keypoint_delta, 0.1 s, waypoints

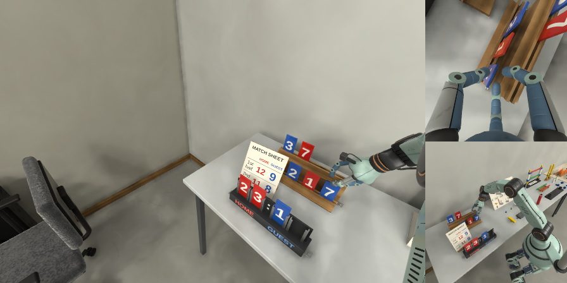R 472 535 494, -33 87 36, 73 -1 68, 27, tips 0 -21 147, 19 10 147, -19 11 146. Base. Camera 667, 0 58 81, 100 0 0

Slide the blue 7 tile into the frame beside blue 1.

R501514500505500506491500494t500505500i495498500m504498500 B500500500
